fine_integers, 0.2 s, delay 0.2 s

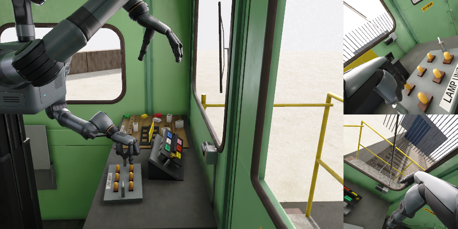R 561 -151 519, 0 0 -100, 100 0 0, 96, tips 17 -13 122, 29 106 123, 6 107 125, -18 107 121. L 424 16 60, 29 -16 -94, -90 28 -33, 0, tips 24 -43 81, 23 -47 124, 6 -44 75, -13 -40 67. Base. Camera 655 -1095 639, -5 95 -31, 100 6 1
56134,-15139,51872,-22208,-22220,6,9600,1684,-1269,12194,2906,10595,12350,560,10699,12462,-1797,10678,12109,42390,1593,6016,-17421,23950,-4639,0,2399,-4326,8074,2348,-4716,12382,560,-4403,7513,-1310,-4035,6714,0,0,0

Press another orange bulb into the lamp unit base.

56161,-15157,51859,-22210,-22219,8,9600,1682,-1267,12195,2905,10594,12351,560,10697,12462,-1797,10676,12109,42439,1672,4491,-17426,23957,-4618,0,2397,-4386,7992,2358,-4735,12425,560,-4350,7582,-1300,-4036,6703,1,2,0
